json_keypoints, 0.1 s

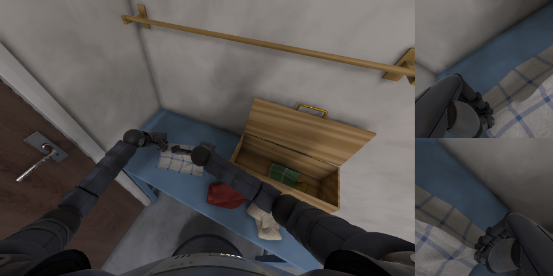R 519 25 62, 3 6 -100, 98 -21 2, 0, tips 16 37 125, 22 51 125, 4 51 125, -13 47 122, -28 49 109. L 572 213 61, -1 -6 -100, -95 32 -1, 0, tips 15 -32 124, 21 -46 124, 4 -46 125, -13 -47 122, -28 -49 109. Base. Head 0 52. Camera 125 0 716, 61 0 -79, 0 -100 0
{"right": {"points": [515.4, 18.3, 181.3, 509.2, 27.2, 61.4, 528.7, 23.0, 61.7], "thumb": [15.6, 37.4, 124.7], "index": [22.1, 50.7, 125.4], "middle": [3.7, 51.0, 125.1], "ring": [-12.5, 47.0, 122.1], "little": [-27.8, 49.0, 109.2]}, "left": {"points": [574.0, 220.5, 180.7, 562.9, 216.6, 60.9, 581.9, 210.3, 61.0], "thumb": [15.3, -32.3, 124.4], "index": [20.8, -45.8, 124.1], "middle": [4.0, -46.3, 125.0], "ring": [-12.6, -47.0, 122.0], "little": [-27.6, -49.0, 109.4]}, "base": [0.0, 0.0, 0.000], "head": [0.000, 0.909]}

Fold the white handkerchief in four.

{"right": {"points": [512.9, 17.2, 192.3, 506.2, 27.7, 72.6, 525.7, 23.5, 72.8], "thumb": [16.6, 54.8, 118.6], "index": [20.4, 42.2, 122.1], "middle": [4.2, 46.2, 123.0], "ring": [-12.5, 47.3, 122.0], "little": [-27.8, 49.8, 109.2]}, "left": {"points": [572.5, 223.1, 191.7, 560.4, 218.1, 72.0, 579.4, 211.8, 72.0], "thumb": [16.3, -48.9, 119.2], "index": [19.8, -38.3, 121.3], "middle": [4.5, -42.5, 123.0], "ring": [-12.6, -47.3, 122.0], "little": [-27.7, -49.3, 109.4]}}
